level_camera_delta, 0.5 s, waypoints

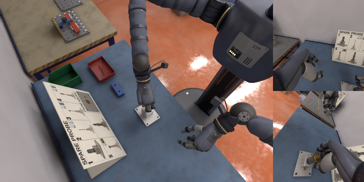R 49 765 343, -1 100 0, 23 0 -97, 24, tips 15 27 124, 24 66 125, 6 66 125, -10 42 56, -22 42 51. L 169 669 162, -55 79 27, 44 0 90, 13, tips 15 -27 124, 15 -67 126, 7 -43 74, -10 -40 66, -21 -39 60. Base. Camera 1723, -1 88 47, 100 1 0

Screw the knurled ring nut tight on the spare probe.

R501500500500553500485t502524492i498489497m500489496r499501499l500500500 L500500500500500500501t499499500i500500500m500500500r500500499l500500500 B500500500
